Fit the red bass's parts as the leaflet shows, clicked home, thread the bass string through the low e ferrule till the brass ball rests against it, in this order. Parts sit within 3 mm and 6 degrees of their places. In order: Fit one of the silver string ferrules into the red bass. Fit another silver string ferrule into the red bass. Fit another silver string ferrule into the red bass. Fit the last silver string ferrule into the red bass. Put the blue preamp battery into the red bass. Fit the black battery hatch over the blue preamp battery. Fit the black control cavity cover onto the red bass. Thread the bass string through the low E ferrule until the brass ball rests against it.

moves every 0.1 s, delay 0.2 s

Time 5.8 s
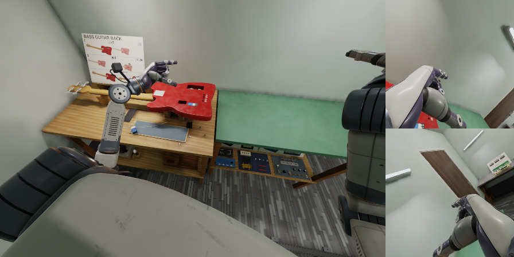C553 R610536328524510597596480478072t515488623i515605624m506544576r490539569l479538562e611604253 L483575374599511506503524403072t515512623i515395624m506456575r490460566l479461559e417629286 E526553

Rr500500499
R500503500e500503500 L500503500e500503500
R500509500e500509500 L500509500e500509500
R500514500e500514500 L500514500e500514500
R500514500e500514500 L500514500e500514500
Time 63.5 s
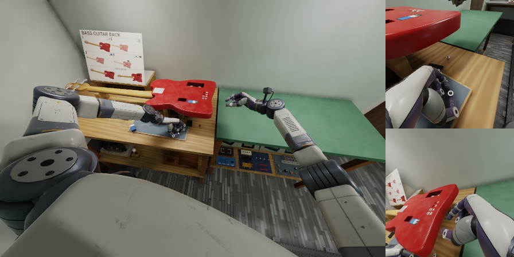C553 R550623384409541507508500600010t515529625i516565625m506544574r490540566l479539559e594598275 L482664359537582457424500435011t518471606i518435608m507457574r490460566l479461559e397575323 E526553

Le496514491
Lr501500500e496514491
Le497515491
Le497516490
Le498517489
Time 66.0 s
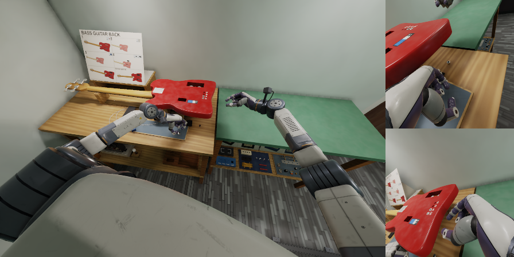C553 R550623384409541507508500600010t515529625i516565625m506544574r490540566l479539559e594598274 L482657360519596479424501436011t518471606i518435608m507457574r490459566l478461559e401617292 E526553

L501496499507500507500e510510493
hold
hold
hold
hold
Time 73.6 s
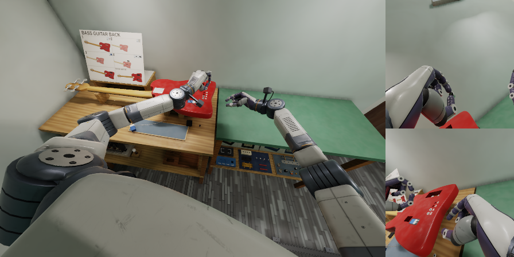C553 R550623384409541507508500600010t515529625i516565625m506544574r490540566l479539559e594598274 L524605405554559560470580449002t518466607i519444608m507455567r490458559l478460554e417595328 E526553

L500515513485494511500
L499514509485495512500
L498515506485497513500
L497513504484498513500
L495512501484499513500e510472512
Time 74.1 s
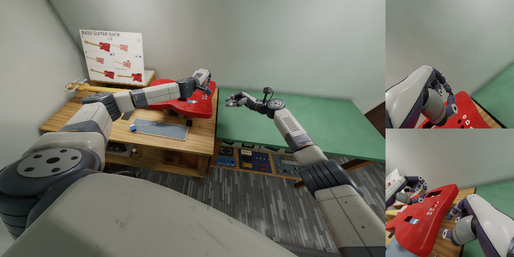C553 R550623384409541507508500600010t515529625i516565625m506544574r490540566l479539559e594598274 L524613412535581547464558427002t518466607i519444608m507455567r490458559l478460554e423582337 E526553

L493509498485499513500e509475510
L492507496485500513500
L492507494484501512500
L493507494484502509500
L494510497484502506500
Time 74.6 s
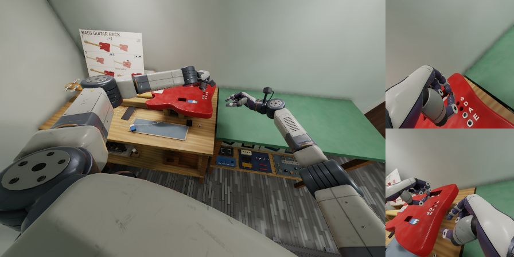C553 R550623384409541507508500600010t515529625i516565625m506544574r490540566l479539559e594598275 L520619411515596524455528415002t518466607i519444608m507455567r490458559l478460554e428571342 E526553

L497513502484502502500
L501514505485501498500
L502512505489501497500
L502507503493500498500
hold
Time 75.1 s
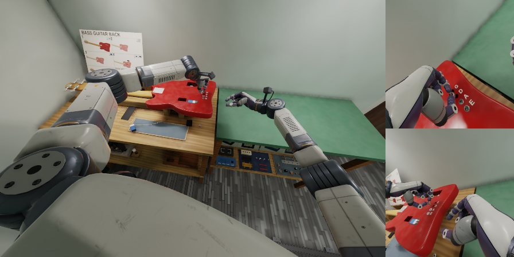C553 R550623384409541507508500600010t515529625i516565625m506544574r490540566l479539559e594598274 L518625410510599498451503413002t518466607i519444608m507455567r490458559l478460554e433571343 E526553

L500501500
hold
hold
L500502501
L500503501
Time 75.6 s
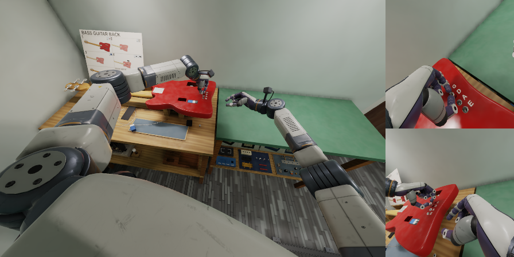C553 R550623384409541507508500600010t515529625i516565625m506544574r490540566l479539559e594598275 L518626410511599494451500413002t518466607i519444608m507455567r490458559l478460554e434571343 E526553

L500503501
L500503501
L500503500
L500504500
L500504500
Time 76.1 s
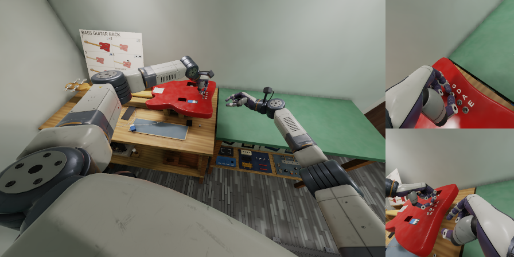C553 R550623384409541507508500600010t515529625i516565625m506544574r490540566l479539559e594598275 L518628411511599494451500413002t518466607i519444608m507455567r490458559l478460554e435572343 E526553

L500504500
hold
hold
hold
Lt499497499i500503499
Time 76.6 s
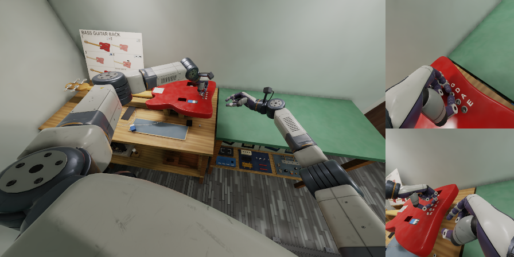C553 R550623384409541507508500600010t515529625i516565625m506544574r490540566l479539559e594598274 L518629411511599494451500413001t519466607i519444608m507455567r490458559l478460554e435572343 E526553

L500500500t500499500i500501500
Lt500501500i500499500
Lt500504500i500497500
Lt500505500i499495500
Lt500502500i499494500m500501503r500500502l500500502
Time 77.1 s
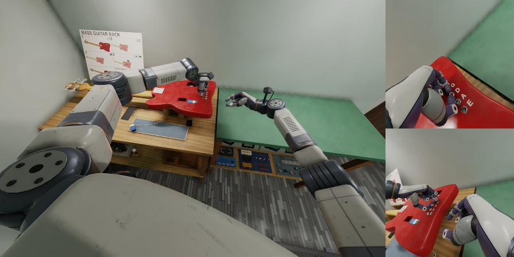C553 R550623384409541507508500600010t515529625i516565625m506544574r490540566l479539559e594598274 L518629411511599494451500413003t518467607i519443608m507455567r490458559l478460554e435572343 E526553

Lm500501505l500500503
Lm499500505
Lt499499500m499500504r500500502
L500501500l500500502
Lm500500502r500500502
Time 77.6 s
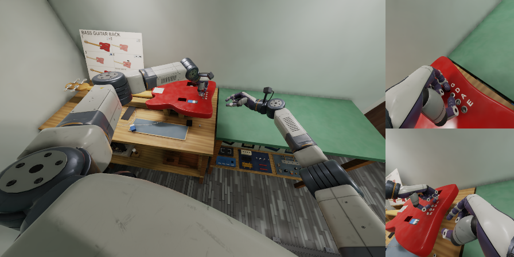C553 R550623384409541507508500600010t515529625i516565625m506544574r490540566l479539559e594598274 L518629411511599494451500413008t518469607i518437608m506456572r490458561l478460556e435572343 E526553

L500499500r500500502
L500496500t500495500i501506500r500502503l501501502
L500495500
L500496500i500506499
Li500506499
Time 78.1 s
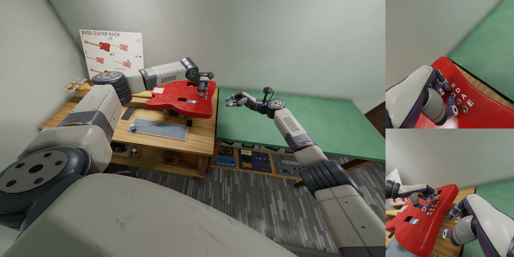C553 R550623384409541507508500600010t515529625i516565625m506544574r490540566l479539559e594598274 L518628411511599494451500413002t517465607i518441609m506456574r490460565l478461559e435572343 E526553

Li501506500
L500501500t500499500i501505500
L500502500t500497500
L500507500
L500511499t500495500e501501500
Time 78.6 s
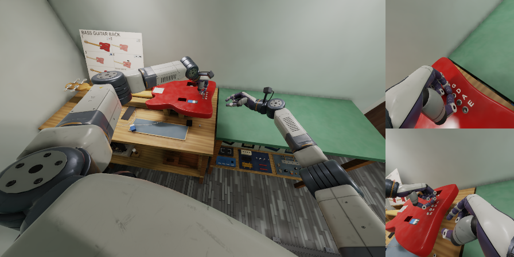C553 R550623384409541507508500600010t515529625i516565625m506544574r490540566l479539559e594598274 L518628411511599494451500413000t517463607i519448608m506456574r490460566l478461560e435572343 E526553

L500514499t500495499
L500514500t500499499i500503499
L500519500t501497498i501505497m500500498r500499498l500500498
L500522501t501494497i501508496m500500497r500500497l501500497
L499522500i501507497m500500497r500500497
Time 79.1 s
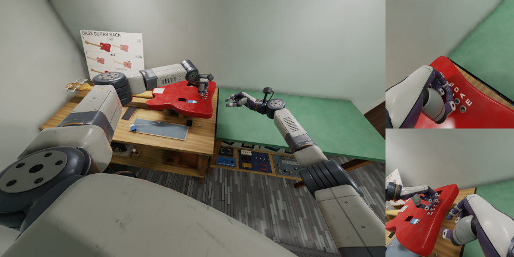C553 R550623384409541507508500600010t515529625i516565625m506544574r490540566l479539559e594598276 L519631412512599495451501413000t517460605i520449607m506456574r490460565l478461559e436573344 E526553

Lm500500497r500500497l501499497
L499520500t502494499m500500497r500500497
Lm500500497r500500497l500500498
Lm500500497r500500497l500500498
Lm500500497l500500498
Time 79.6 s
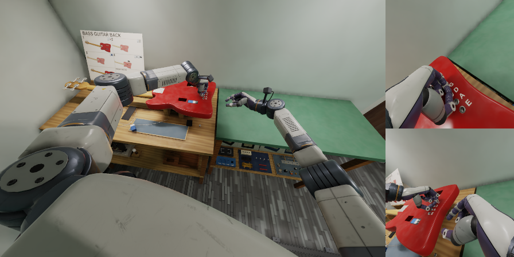C553 R550623384409541507508500600010t515529625i516565625m506544574r490540566l479539559e594598276 L519632412512599495451502413000t517461604i520450605m506456569r490460560l479460555e436574344 E526553

L498515500m500500497r500499497l500499498
L498509500m500500497l500499498
L499502500
L499496500m500499498r500499499l500499499
L497489494499498500500t502495499i501504499m500499500r500499500
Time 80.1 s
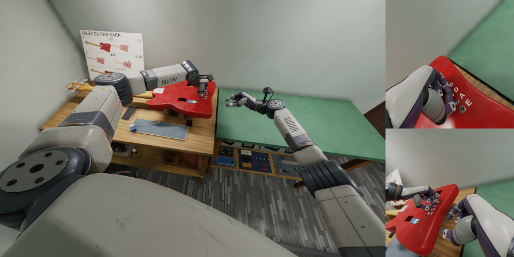C553 R550623384409541507508500600010t515529625i516565625m506544574r490540566l479539559e594598275 L519631411511599494451500413000t517461604i520450606m506456564r490459557l478459552e436573344 E526553

L493483483500495498500t501502501i499496500m500500504r500500503l501501503
L490480471500490496500t500509501i498487501m500500506r499499506l501503505
L486484464500485494500t500511501i498485501m500502508r499500506l500502504e466494490
L485488462501483493500m500502505r500501504e466496488
L486492463502482492500i499495500m500501504r500500502l500500502e468498487
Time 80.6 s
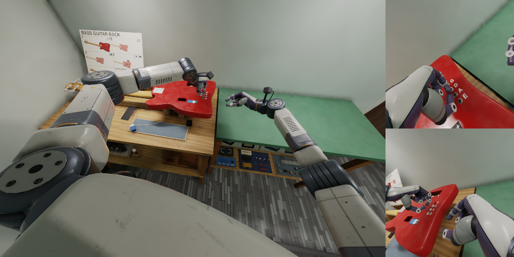C553 R550623384409541507508500600010t515529625i516565625m506544574r490540566l479539559e594598275 L515624401516599496463502407005t517468606i518439608m506456569r490458562l479461556e425570341 E526553

L487494464502482491500t500502500m500499503r500500502
L488495465502483491500r500500502
L488497465502483491500l501500502
L489499466502482491500r500501501
L489502467502482491500r500501501
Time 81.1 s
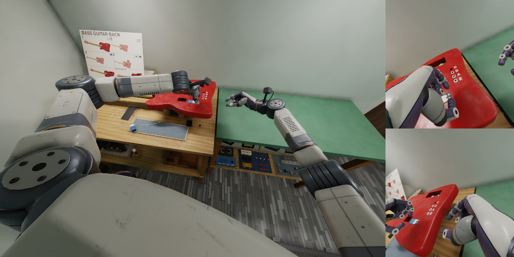C553 R550623384409541507508500600010t515529625i516565625m506544574r490540566l479539559e594598275 L509620384530595507492510401012t517472607i517434608m506456574r490459565l478461558e411572334 E526553

L490504468502482491500l500500501
L490507468501483491500
L491511469501482491500
L491516470500482492500e504516497
L494521472500482493500e509518500
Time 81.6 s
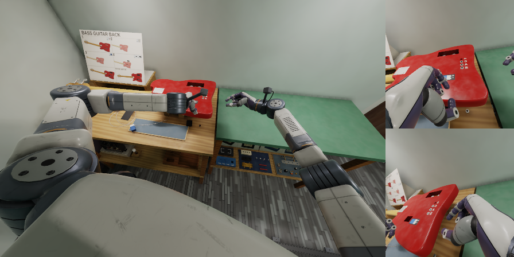C553 R550623384409541507508500600010t515529625i516565625m506544574r490540566l479539559e594598275 L504622368541589521525511404012t517472607i517434608m506456574r490460566l479461560e407578330 E526553

L496526477499482493500
L499531483499481494500
L501535490498480494500
L504537497498481495500
L506538503498481496500e528527500
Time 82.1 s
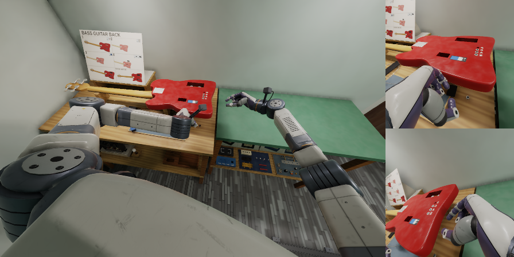C553 R550623384409541507508500600010t515529625i516565625m506544574r490540566l479539559e594598275 L502635358542584534555505417012t517472607i517434608m506456574r490460566l479461560e414590330 E526553

L508538508499480497500e532526500
L511538513500480498500
L513538518500480498500e535533491
L514534520501483498500e533535486
L513529521502487498500e528533482
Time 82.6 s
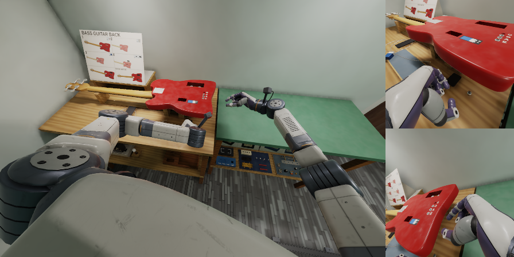C553 R550623384409541507508500600010t515529625i516565625m506544574r490540566l479539559e594598275 L506654364534582546580500440012t517472607i517434608m506456574r490460566l479461560e430604328 E526553

L509519517502492499500e520524485
L504510509
L501502503500499500500
hold
hold
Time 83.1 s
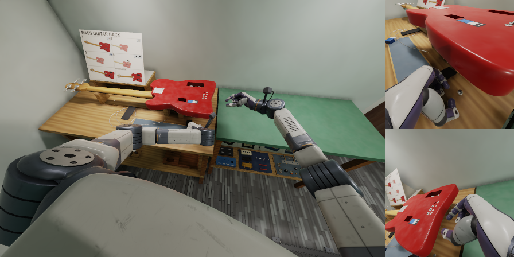C553 R550623384409541507508500600010t515529625i516565625m506544574r490540566l479539559e594598275 L510663370529581551587500451012t517472607i517434608m506456574r490460566l479461560e438614323 E526553

L505502507e505504497
L508505513e510508494
L509507515
L507506513
L505502508
hold
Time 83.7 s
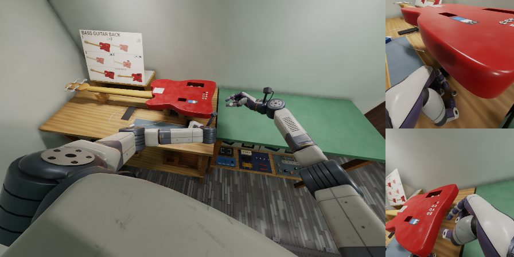C553 R550623384409541507508500600010t515529625i516565625m506544574r490540566l479539559e594598275 L513665375529581551587500451012t517472607i517434608m506456574r490460566l479461560e442616321 E526553

L500500500
Lt500495500i501505500
hold
Li501505500
Lt500498500i500505500
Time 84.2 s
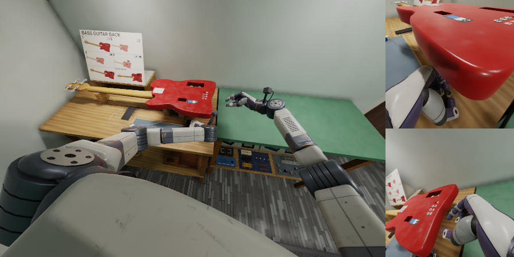C553 R550623384409541507508500600010t515529625i516565625m506544574r490540566l479539559e594598275 L514665376529581551587500451007t517469607i518437608m506456574r490460566l479461560e443616321 E526553

Li500505500
Lt500498500i500505500
Lt500501499i500501499
Lt500499498i500502498m500500497r500500498l500500498
Lr500500497l501500497
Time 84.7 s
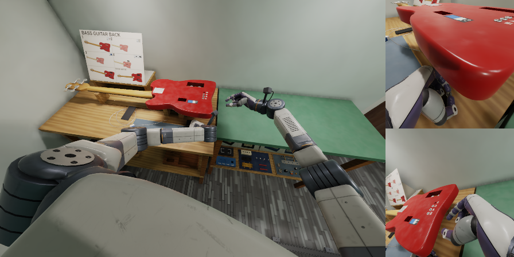C553 R550623384409541507508500600010t515529625i516565625m506544574r490540566l479539559e594598275 L514665376529581551587500451003t517467607i518442608m507456574r490460566l479461560e443616321 E526553

Lt501497499i501503499m500500497r500500497
Lm500500497r500500497l501499497
Lm500500497r500500497
Lt500498499i500503499m500500497l500499498
Lm500500497r500499498l500499498
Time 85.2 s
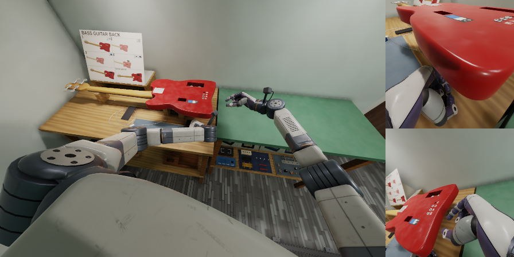C553 R550623384409541507508500600010t515529625i516565625m506544574r490540566l479539559e594598275 L514665376529581551587500451002t518466606i519443608m507456570r490460562l479460555e443616321 E526553

L499498498500501500500
L498494493500502500500
L497493485500506500500
L496495478500510500500
L496497477500514500500
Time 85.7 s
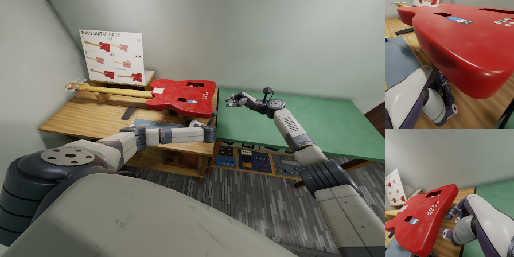C553 R550623384409541507508500600010t515529625i516565625m506544574r490540566l479539559e594598274 L513663374531581550585500448001t518466606i518443608m507456567r490459560l479459554e440616321 E526553

L497499480500516501500
L499500483499518501500e475490501
L500501485499519501500e475488502
L500500487499520500500e475487502
L500500486500520500500e476487500
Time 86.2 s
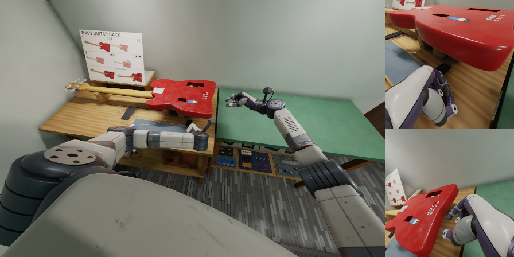C553 R550623384409541507508500600010t515529625i516565625m506544574r490540566l479539559e594598274 L512663363542582539568500426001t518466606i518443608m507456567r490459560l479459554e428612320 E526553

L500500486500520500500
L500500486499519501500
L500501487499519501500
L500500489499517500500
L500502491500514500500
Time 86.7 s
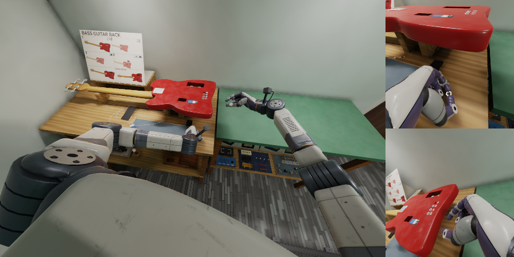C553 R550623384409541507508500600010t515529625i516565625m506544574r490540566l479539559e594598275 L513663356551583523540500408001t518466606i518443608m507456567r490459560l479459554e417606320 E526553

L500506494500508500500
L500508497500504500500t500499500i501502499
Lt500499500i500501500
Lt500502500i500498500
Lt500505501i499496500
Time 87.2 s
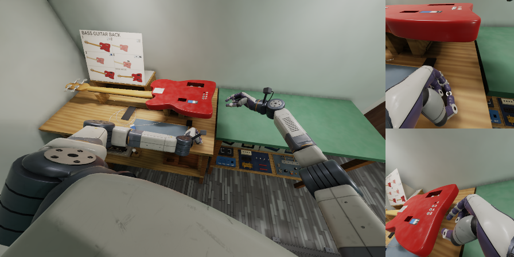C553 R550623384409541507508500600010t515529625i516565625m506544574r490540566l479539559e594598275 L513665353554583515527500404002t518466606i519442608m507456567r490459560l479459554e414605320 E526553

Lt500507501i499492499m500500502r500500502l500501501
Lt500504500m500500505r500501503l500500502
Lt500500499i500497500m500500506l500500503
Lr500501503l500500503
Lm500500503r500500502
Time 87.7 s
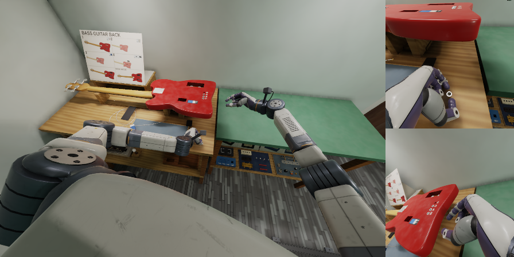C553 R550623384409541507508500600010t515529625i516565625m506544574r490540566l479539559e594598275 L513665353554583515527500404012t518472606i518434608m507456571r490460562l478459555e414605320 E526553

Lr500500502l500500502
Lr500500502l500500501
Lr500500502
Ll501501501
L501500500499500501500
L500498500498502507500l500501501
L500495501497503513500e510492513
L500494501497504516500e513491516
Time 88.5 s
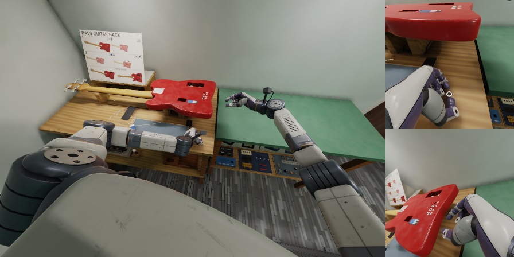C553 R550623384409541507508500600010t515529625i516565625m506544574r490540566l479539559e594598275 L513665353553583515527500404010t518471606i518435608m507456574r490460566l479461559e415604320 E526553

L500495500496505517500
L500496500496505517500
L500497500496505517500
L500500500496504517500
L500501500497504516500
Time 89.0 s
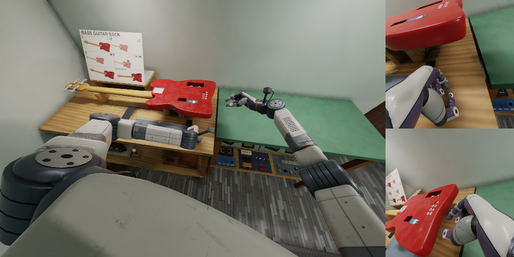C553 R550623384409541507508500600010t515529625i516565625m506544574r490540566l479539559e594598274 L512663353530595506519501402010t518471606i518435608m507456574r490460566l478461559e422601327 E526553

L501501500498503511500
hold
hold
L499500500t499496501i500505500
hold
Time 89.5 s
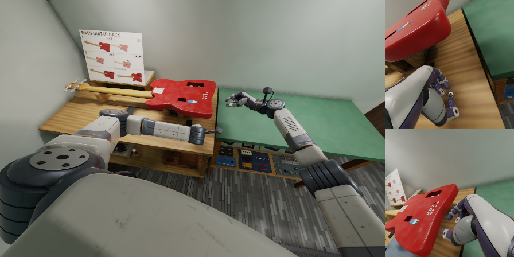C553 R550623384409541507508500600010t515529625i516565625m506544574r490540566l479539559e594598274 L511664353512599502514500401010t518471606i518435608m507456574r490460566l478461559e427600330 E526553

Li501505500
Lt501498500i501505500
Li501505500
Lt500498500i500505500
Lt499497500i500505500
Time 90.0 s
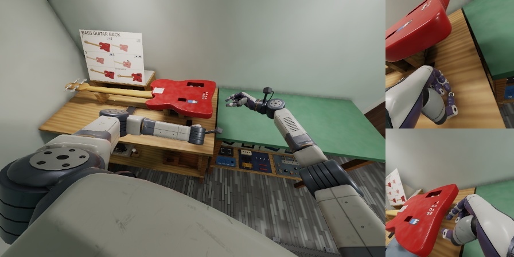C553 R550623384409541507508500600010t515529625i516565625m506544574r490540566l479539559e594598274 L511664353512599502514500401002t518466607i519442608m507456574r490460566l478461559e427600329 E526553

Lt500500499i500502499
Lt501498497i501503497m500500497r500500497l501500498
hold
Lt500495498i501504498m500500497r500500497l501500497
Lt500496499m500500497r500500497
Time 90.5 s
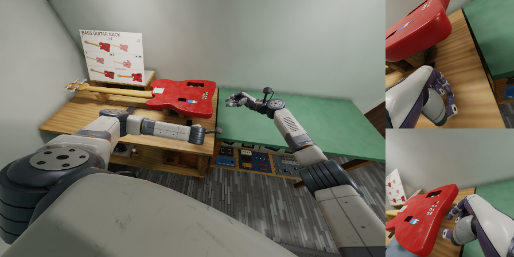C553 R550623384409541507508500600010t515529625i516565625m506544574r490540566l479539559e594598275 L511664353512599502514500401001t518466606i519444608m507456572r490460565l479461558e427600330 E526553

Lm500500497r500500497l500500498
Lm500500497l500499498
L501493501
L501480502500502500500m500500498r500499499l500499499
L502465503502504499500e493484507
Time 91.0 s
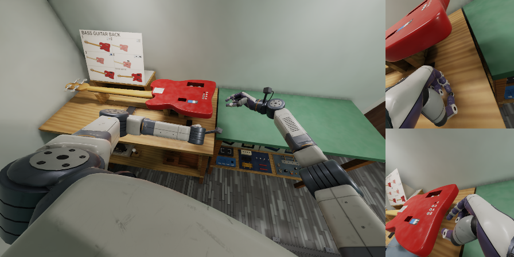C553 R550623384409541507508500600010t515529625i516565625m506544574r490540566l479539559e594598275 L511663353512599502514500401001t518466607i519444608m507456568r490460561l479460555e427600330 E526553

L502454504505507497500e489478508
L502449506509510496500r499499499l500500499e485476507
L501448509511511496500
L501448514512512496500
L502451519512512496500
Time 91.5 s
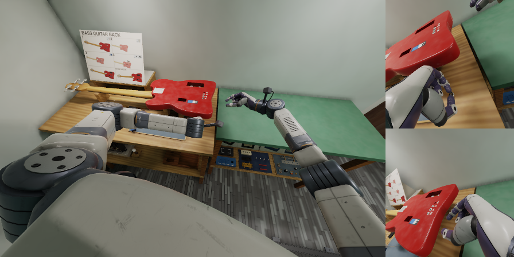C553 R550623384409541507508500600010t515529625i516565625m506544574r490540566l479539559e594598275 L512644355516598509504508400001t518466607i519444608m507456566r490459560l478460554e421591333 E526553

L503457528510512497500
L503465538507512499500e485476502
L504475547503512502500e492475505
L504485553499513504500
L506493555495513505500
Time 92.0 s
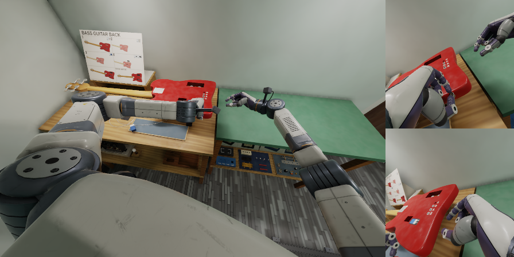C553 R550623384409541507508500600010t515529625i516565625m506544574r490540566l479539559e594598275 L514622369523595520484524404001t518466607i519444608m507456566r490459559l478460553e415579334 E526553

L506498557491512506500
L507503557489512507500
L508507556489511507500
L508510552491510505500
L507511548493509504500
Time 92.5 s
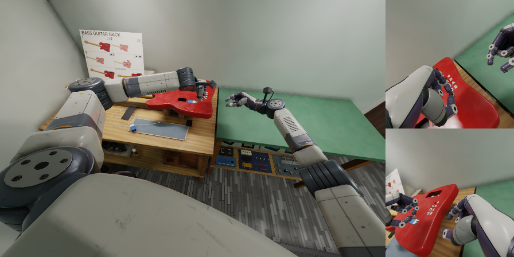C553 R550623384409541507508500600010t515529625i516565625m506544574r490540566l479539559e594598275 L516620396516599504462510408001t518466607i519444608m507456566r490459559l478460553e424573340 E526553

L505512538496506502500e533499509
L504513526498504501500
L502511514
L501507506
hold
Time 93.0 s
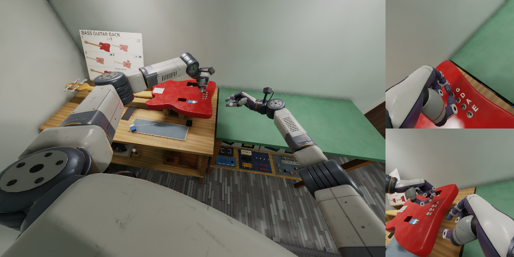C553 R550623384409541507508500600010t515529625i516565625m506544574r490540566l479539559e594598274 L519626414511599493451499413001t518466607i519444608m507456566r490459559l478460553e438573344 E526553

hold
hold
L500502500
L500503500
L501503500
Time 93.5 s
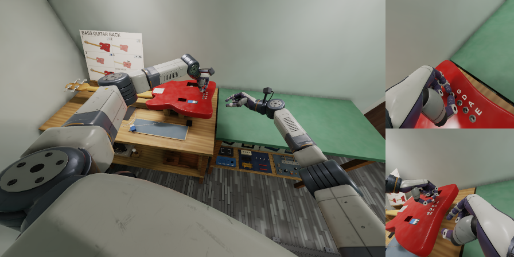C553 R550623384409541507508500600010t515529625i516565625m506544574r490540566l479539559e594598275 L519627415511599494451500413001t518466607i519444608m507456566r490459559l478460553e439574344 E526553

L501503500
L500503500
L500504500
L500504500
L500504500
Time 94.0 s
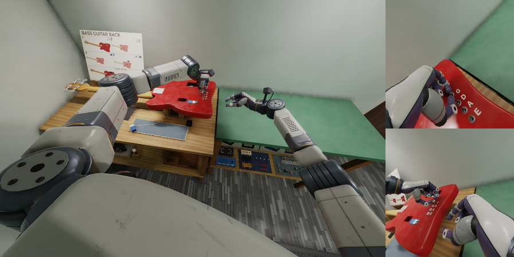C553 R550623384409541507508500600010t515529625i516565625m506544574r490540566l479539559e594598275 L519628415511599494451500413001t518466607i519444608m507456566r490459559l478460553e439574344 E526553

hold
hold
hold
Lt501497498i500503499
L500500500t500499500i500501500
